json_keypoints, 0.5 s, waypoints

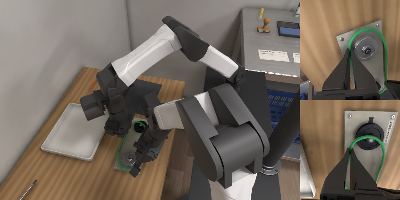R 407 -52 37, -8 2 -100, -99 7 8, 4. L 335 76 28, 34 -2 -94, 93 -14 34, 4. Camera 194 410 707, 19 -66 -73, -97 -24 -3
{"right": {"points": [415.9, -54.8, 156.3, 418.5, -53.2, 35.7, 394.6, -51.6, 37.6]}, "left": {"points": [293.8, 78.3, 140.3, 346.0, 73.9, 31.7, 323.6, 77.3, 23.5]}}

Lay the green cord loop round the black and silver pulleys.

{"right": {"points": [412.9, -58.2, 156.6, 414.3, -58.9, 36.1, 392.6, -57.3, 37.8]}, "left": {"points": [295.3, 74.9, 137.2, 345.0, 63.9, 27.9, 324.4, 67.2, 20.5]}}
